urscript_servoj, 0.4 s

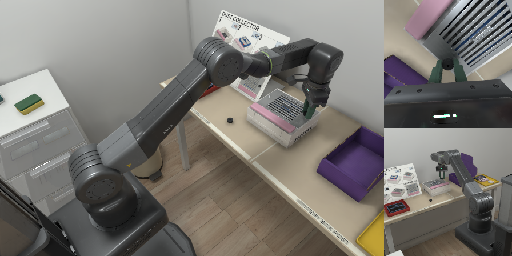R joints 13 70 26 0 84 -150, 770 -230 107, 0 0 -100, 69 73 0, 23. Torso joints 425. Camera 25 -478 765, 43 55 -72, 73 -68 -7
servoj([0.2251, 1.2245, 0.4492, -0.0017, 1.4663, -2.6104])
rq_move(201)
set_torso([0.425])

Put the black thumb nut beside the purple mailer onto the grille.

servoj([0.2254, 1.2308, 0.4555, -0.0017, 1.4535, -2.6106])
rq_move(233)
